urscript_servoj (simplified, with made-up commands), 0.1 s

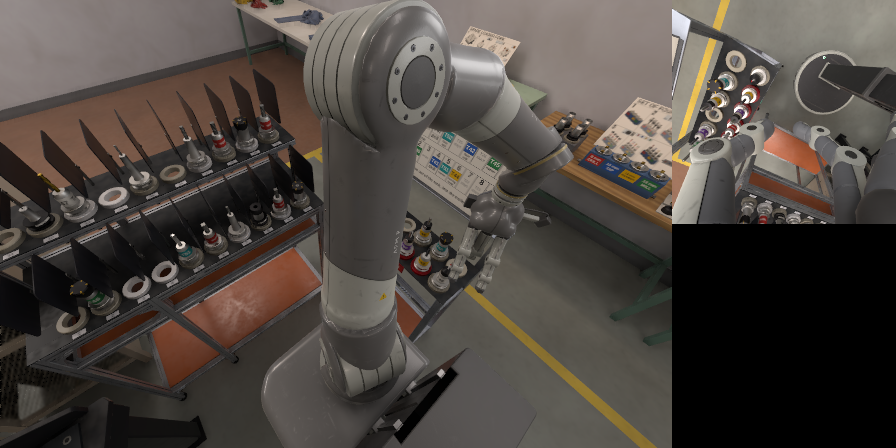R joints 19 18 -78 123 -141 -65 -27, 69 -410 1262, 1 0 -100, -43 90 -1, 23, tips 0 -24 176, 30 125 157, 0 22 178, -30 125 157. Torso joints 980. Base. Head -40 52. Camera -4 107 1842, 47 -40 -79, -64 -77 0
servoj([0.3334, 0.3062, -1.3578, 2.1409, -2.4616, -1.1287, -0.4645])
rq_move(216)
set_thumb([0.000, -0.024, 0.176])
set_index([0.030, 0.125, 0.157])
set_middle([0.000, 0.022, 0.178])
set_ring([-0.030, 0.125, 0.157])
set_torso([0.980])
set_base([0.000, 0.000, 0.0000])
set_head([-0.6993, 0.9076])

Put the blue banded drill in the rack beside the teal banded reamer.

servoj([0.3277, 0.3055, -1.3611, 2.1428, -2.4643, -1.1264, -0.4620])
rq_move(217)
set_index([0.030, 0.125, 0.156])
set_middle([0.000, 0.022, 0.179])
set_ring([-0.030, 0.125, 0.156])
set_base([0.029, 0.002, 0.1102])
